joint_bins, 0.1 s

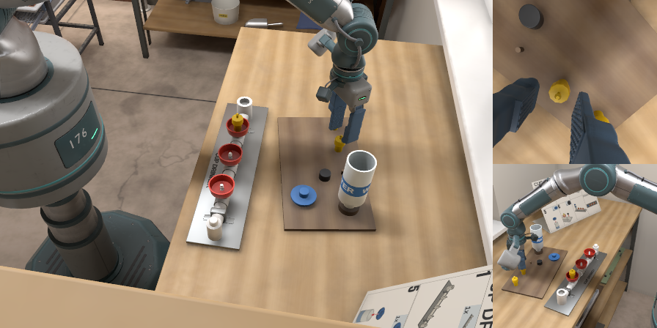R joints -18 64 63 -1 52 -27, 707 223 73, 1 0 -100, -71 70 -1, 40. Torso joints 266. Base. Camera 763 -561 795, -22 62 -75, 94 33 0

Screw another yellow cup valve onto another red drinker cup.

128 131 125 128 128 127 113 128 128 128 128
